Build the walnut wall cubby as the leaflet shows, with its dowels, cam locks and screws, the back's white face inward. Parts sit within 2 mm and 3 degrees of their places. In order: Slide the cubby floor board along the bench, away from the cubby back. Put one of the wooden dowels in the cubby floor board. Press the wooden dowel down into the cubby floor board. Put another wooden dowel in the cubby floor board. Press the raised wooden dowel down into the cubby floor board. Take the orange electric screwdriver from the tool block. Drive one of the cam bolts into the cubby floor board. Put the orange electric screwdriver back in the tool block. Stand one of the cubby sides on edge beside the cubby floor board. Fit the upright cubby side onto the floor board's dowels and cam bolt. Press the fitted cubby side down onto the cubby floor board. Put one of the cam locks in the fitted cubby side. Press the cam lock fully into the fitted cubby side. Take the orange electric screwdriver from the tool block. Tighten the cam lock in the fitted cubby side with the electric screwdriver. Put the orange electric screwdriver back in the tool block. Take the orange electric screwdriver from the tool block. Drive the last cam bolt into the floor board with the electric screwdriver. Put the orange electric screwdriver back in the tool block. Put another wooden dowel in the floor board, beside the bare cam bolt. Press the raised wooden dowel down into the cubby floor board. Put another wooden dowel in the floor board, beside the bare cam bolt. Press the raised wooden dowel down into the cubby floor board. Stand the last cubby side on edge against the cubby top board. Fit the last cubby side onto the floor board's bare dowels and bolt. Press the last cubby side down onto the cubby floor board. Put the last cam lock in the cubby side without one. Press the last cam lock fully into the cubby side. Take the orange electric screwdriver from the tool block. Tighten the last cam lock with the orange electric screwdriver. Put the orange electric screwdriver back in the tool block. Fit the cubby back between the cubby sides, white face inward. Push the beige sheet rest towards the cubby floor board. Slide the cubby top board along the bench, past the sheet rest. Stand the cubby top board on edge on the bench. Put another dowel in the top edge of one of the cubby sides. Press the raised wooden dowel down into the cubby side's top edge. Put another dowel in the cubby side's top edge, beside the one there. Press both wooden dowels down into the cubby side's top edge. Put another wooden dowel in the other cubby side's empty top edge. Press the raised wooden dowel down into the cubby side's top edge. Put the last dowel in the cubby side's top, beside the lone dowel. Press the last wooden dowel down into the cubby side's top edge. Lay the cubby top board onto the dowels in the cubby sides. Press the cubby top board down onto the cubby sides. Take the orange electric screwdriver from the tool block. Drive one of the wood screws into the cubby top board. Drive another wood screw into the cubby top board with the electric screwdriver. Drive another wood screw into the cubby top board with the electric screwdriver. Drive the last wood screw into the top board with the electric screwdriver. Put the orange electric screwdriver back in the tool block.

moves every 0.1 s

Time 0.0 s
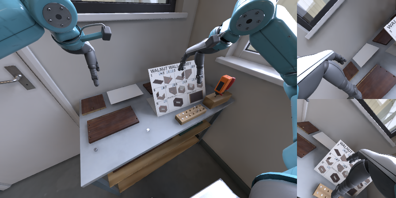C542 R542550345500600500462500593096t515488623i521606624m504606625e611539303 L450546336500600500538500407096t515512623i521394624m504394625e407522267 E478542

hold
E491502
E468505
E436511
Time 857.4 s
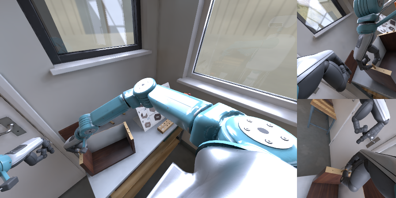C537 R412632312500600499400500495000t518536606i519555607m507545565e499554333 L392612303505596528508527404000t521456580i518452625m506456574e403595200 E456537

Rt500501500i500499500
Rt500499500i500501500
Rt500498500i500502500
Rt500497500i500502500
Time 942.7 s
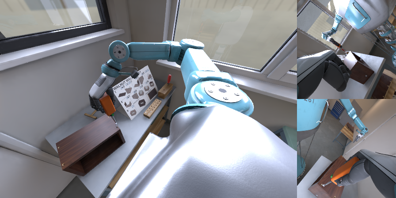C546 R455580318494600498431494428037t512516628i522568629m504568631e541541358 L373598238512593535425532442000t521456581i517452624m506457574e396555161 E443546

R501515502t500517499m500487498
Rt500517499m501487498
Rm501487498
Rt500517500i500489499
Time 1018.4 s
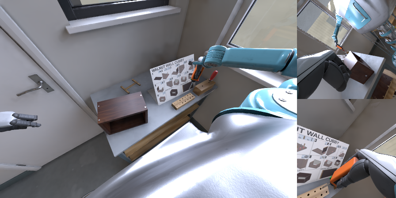C553 R578600383505599514535485593038t511512628i523565629m503564635e617536301 L387595290525593527408532476000t521456581i517452624m506457574e376552209 E466552

R537503524501518500500
R538504523501519499500
R538504523500519499500
R538503523500519499500
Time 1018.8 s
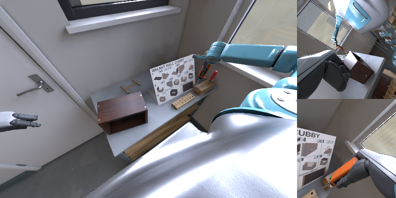C553 R595602393509599512559485580038t511512628i523565629m503564635e614537306 L387595290525593527408532476000t521456581i517452624m506457574e376552209 E466552

R538503524500519500500
R538504524500519500500
R537504523500518499500
R535505522500517499500
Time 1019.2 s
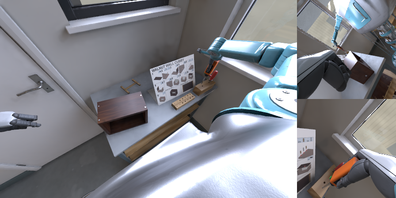C553 R611604403512599509578485561038t511512628i523565629m503564635e608540314 L387595290525593527408532476000t521456581i517452624m506457574e376552209 E466552

R531507520501516499500
R521513514501511499500
R511518507500506499500
R505516502
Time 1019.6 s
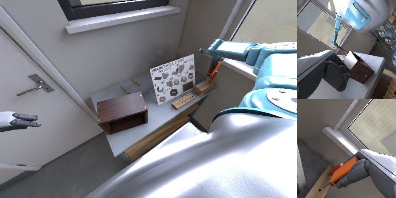C553 R619610408514599507586485549038t511512628i523565629m503564635e601543322 L387595290525593527408532476000t521456581i517452624m506457574e376552209 E466552

R501510500
R499504500
hold
hold
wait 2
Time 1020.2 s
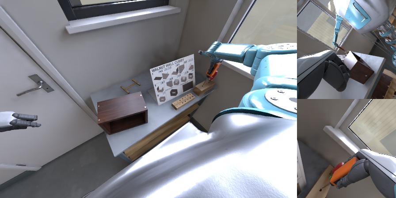C553 R619612408514599507586484549038t511512628i523565629m503564635e600545323 L387595290525593527408532476000t521456581i517452624m506457574e376552209 E466552

R500503498
R499508498499500501500
R499511498
R499513500e495502504
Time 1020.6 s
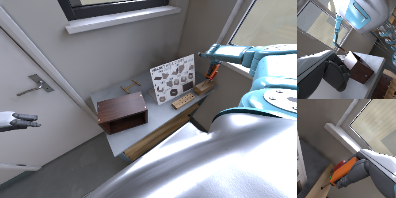C553 R619616407513599506586485549038t511512628i523565629m503564635e599545323 L387595290525593527408532476000t521456581i517452624m506457574e376552209 E466552

R499519500e492504507
R499523500
R501529500
R500524500
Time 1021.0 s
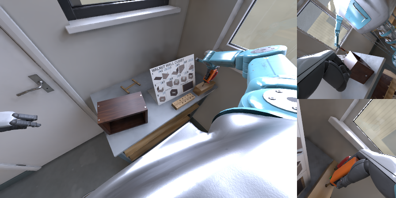C553 R618627407513599506586486549038t511512628i523565629m503564635e595548326 L387595290525593527408532476000t521456581i517452624m506457574e376552209 E466552

R499517499
R500510499
R500505500
hold
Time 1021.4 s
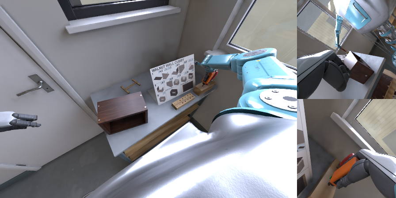C553 R619631407513599506586485549038t511512628i523565629m503564635e593551327 L387595290525593527408532476000t521456581i517452624m506457574e376552209 E466552

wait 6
R500500500t500508500i500495499m500493498
Rt499500500i500499500m500499500
Rt500499500i500501500m500501500
Rt500499500i500502500m501502500
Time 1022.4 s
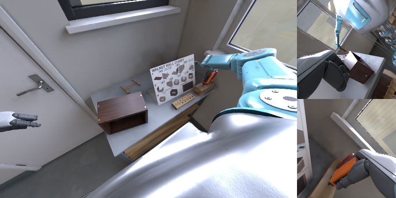C553 R618631407513599506586485549042t511509627i523567629m503566635e593551327 L387595290525593527408532476000t521456581i517452624m506457574e376552210 E466552

Rt500499500i499502500m501502500
Rt500498500i499502499m501502499
Rt502488498i499509497m500505496
Rt504481496i498514496m500507493
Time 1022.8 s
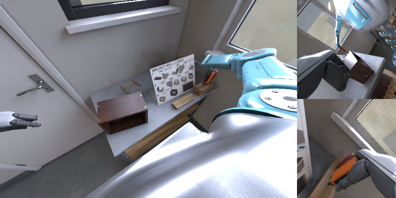C553 R618631407513599506586486549054t512502626i522573627m504569633e593551327 L387595290525593527408532476000t521456581i517452624m506457574e376552210 E466552

Rt504480495i498515495m500512495
Rt502489497i499512498m500513495
Rt501496499i500507500m500514496
hold
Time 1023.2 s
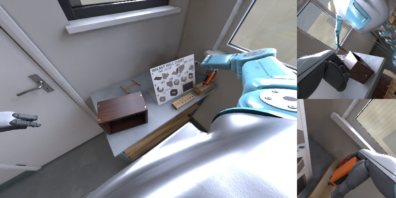C553 R619631407513599506586485549084t515487623i521588624m504584626e593551327 L387595290525593527408532476000t521456581i517452624m506457574e376552210 E466552

Ri500500501
hold
hold
R498493499t500502500
R496484498t500503501
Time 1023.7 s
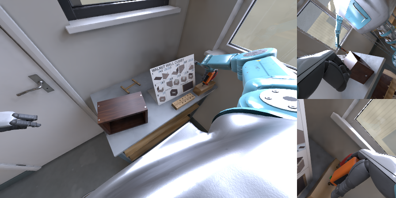C553 R618630407513599506586485549084t516488623i521587625m504587625e593551327 L387595290525593527408532476000t521456581i517452624m506457574e376552209 E466552

R497473498t500504501
R499466499t500504501
R500460500t500504501
R499458498t500504500
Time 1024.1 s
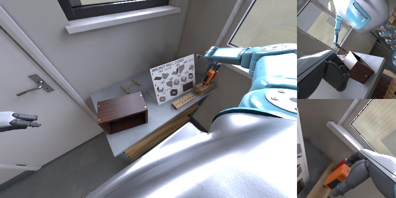C553 R617616407513599507586485549079t516493624i521587625m504588625e599545323 L387595290525593527408532476000t521456581i517452624m506457574e376552210 E466552

R494461490t499505500
R489467480t499505500
R485474471t500504500
R484479467t500504500
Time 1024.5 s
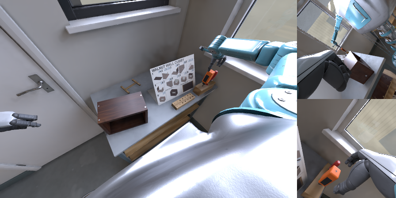C553 R613602399513599507586485549073t515499625i521587625m504588625e608540315 L387595290525593527408532476000t521456581i517452624m506457574e376552210 E466552

R486485472t500504500
R490491481t500504500
R495496491t500504500
R498499497t500504500
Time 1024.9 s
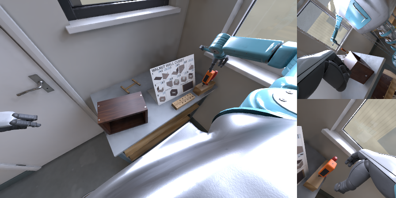C553 R609597390513599507586485549069t515504625i521587625m504588625e612538309 L387595290525593527408532476000t521456581i517452624m506457574e376552210 E466552

hold
hold
hold
hold
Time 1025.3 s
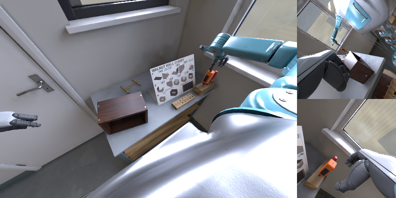C553 R609597390513599506586485549066t515506625i521587625m504588625e612538309 L387595290525593527408532476000t521456581i517452624m506457574e376552210 E466552

hold
hold
hold
hold
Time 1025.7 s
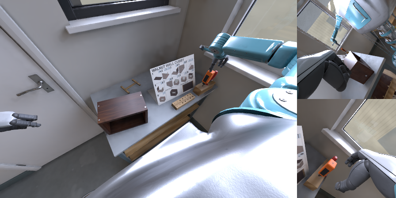C553 R609597390513599506586485549066t515506625i521587625m504588625e612538309 L387595290525593527408532476000t521456581i517452624m506457574e376552210 E466552

done
